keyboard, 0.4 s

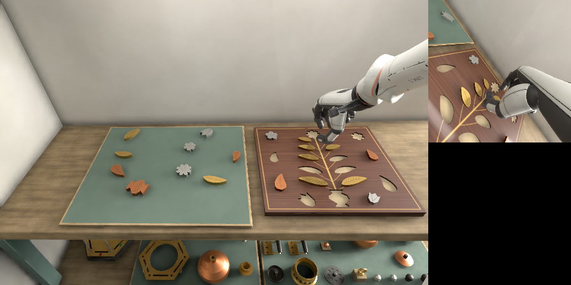R 344 533 648, 16 99 3, -27 1 96, 10, tips 60 63 158, 23 122 169, 7 67 137, -15 55 111, -29 54 90. Base. Camera 605, -2 65 76, 100 4 0

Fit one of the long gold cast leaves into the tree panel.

> z31 thumb 1 57 -41 index 11 41 -22 middle 1 105 -16 ring -7 124 4 little -27 109 20
